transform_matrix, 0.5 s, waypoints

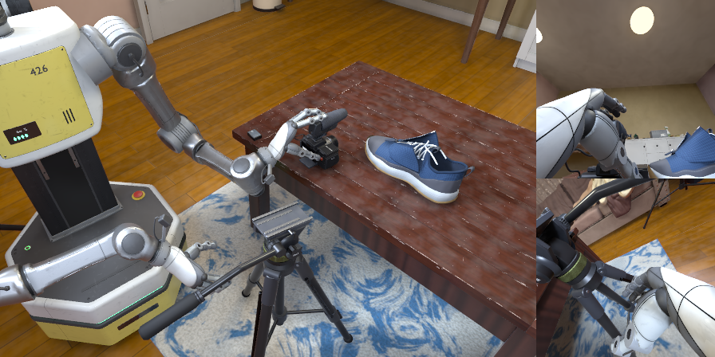R 486 216 462, -11 86 -50, 93 -10 -36, 74, tips 11 6 134, 25 96 136, 7 96 136, -11 96 131. L 400 617 614, 39 89 -21, 29 -34 -89, 104, tips 9 10 133, 25 -112 135, 6 -113 135, -12 -113 131. Camera 1073 -51 1331, -59 43 -68, 60 80 -2
right matrix: 0.362 0.926 -0.106 0.486 0.498 -0.096 0.862 0.216 0.788 -0.365 -0.496 0.462; gripper: 0.074; thumb: 0.011 0.006 0.134; index: 0.025 0.096 0.136; middle: 0.007 0.096 0.136; ring: -0.011 0.096 0.131
left matrix: 0.871 0.294 0.395 0.400 -0.289 -0.344 0.893 0.617 0.398 -0.892 -0.215 0.614; gripper: 0.104; thumb: 0.009 0.010 0.133; index: 0.025 -0.112 0.135; middle: 0.006 -0.113 0.135; ring: -0.012 -0.113 0.131

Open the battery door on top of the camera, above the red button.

right matrix: 0.362 0.926 -0.106 0.486 0.498 -0.097 0.862 0.216 0.788 -0.365 -0.496 0.462; index: 0.024 0.097 0.136; middle: 0.007 0.097 0.136; ring: -0.011 0.096 0.132
left matrix: 0.870 0.293 0.395 0.401 -0.289 -0.345 0.893 0.631 0.398 -0.892 -0.215 0.613; index: 0.024 -0.112 0.135; ring: -0.012 -0.112 0.131
